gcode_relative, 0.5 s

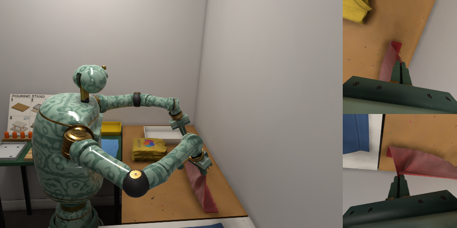R 611 -225 226, 42 32 -85, -52 85 7, 3. L 616 179 220, 42 -1 -91, 91 5 42, 3. Base. Camera 246 -1241 878, 18 92 -34, 98 -17 7

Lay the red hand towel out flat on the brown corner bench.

T1 G91 G1 X-51.8 Y0.0 Z-41.6 A-1.7 B-0.8 C2.6 S5.4
T2 G91 G1 X-51.6 Y0.9 Z-40.3 A2.3 B0.0 C0.2 S0.6
